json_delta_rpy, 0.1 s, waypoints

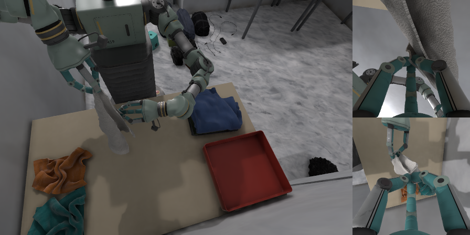R 538 -80 469, 30 19 -94, 82 -56 15, 2, tips 0 -6 146, 9 2 143, -9 6 145. L 526 -43 272, -23 -96 -17, 97 -24 0, 0, tips 0 9 148, 3 -5 148, -7 -4 149. Base. Camera 886 49 897, -41 16 -90, 27 96 5

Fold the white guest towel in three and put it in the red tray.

{"right": {"position": {"x": 0.0, "y": 0.2, "z": 0.3}, "rotation": {"roll": 0.6, "pitch": -0.4, "yaw": -5.0}, "grip": 0.17, "thumb": {"thumb_x": 0.0, "thumb_y": 25.2, "thumb_z": -17.8}, "index": {"index_x": -25.3, "index_y": -11.5, "index_z": -20.2}, "middle": {"middle_x": 28.8, "middle_y": -17.3, "middle_z": -24.0}}, "left": {"position": {"x": 1.2, "y": 6.0, "z": 2.0}, "rotation": {"roll": 0.9, "pitch": -1.5, "yaw": 1.3}, "grip": 0.30, "thumb": {"thumb_x": 0.0, "thumb_y": -29.9, "thumb_z": -20.3}, "index": {"index_x": -31.5, "index_y": 21.4, "index_z": -32.0}, "middle": {"middle_x": 35.7, "middle_y": 20.8, "middle_z": -33.4}}, "base": {"forward": 0.0, "left": -0.4, "turn_left": 0.0}}
